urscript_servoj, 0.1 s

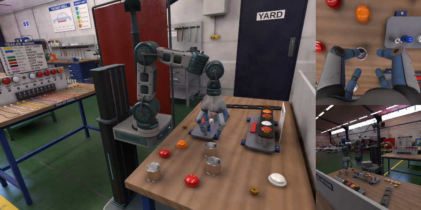R joints 48 -62 -1 114 -1 67 -31, 469 -51 125, 0 1 -100, 71 71 0, 68, tips 0 -44 157, 43 0 157, 0 43 157, -44 0 157. Torso joints 539. Base. Camera 642 -802 524, -48 80 -35, 87 49 -7
servoj([0.8451, -1.0740, -0.0203, 1.9880, -0.0185, 1.1767, -0.5409])
rq_move(147)
set_thumb([0.000, -0.044, 0.157])
set_index([0.043, 0.000, 0.157])
set_middle([0.000, 0.043, 0.157])
set_ring([-0.044, 0.000, 0.157])
set_torso([0.539])
set_base([0.000, 0.000, 0.0000])

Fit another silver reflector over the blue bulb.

servoj([0.8860, -1.0467, 0.0164, 2.0117, 0.0008, 1.1158, -0.6248])
set_index([0.044, 0.000, 0.157])
set_middle([0.000, 0.044, 0.157])
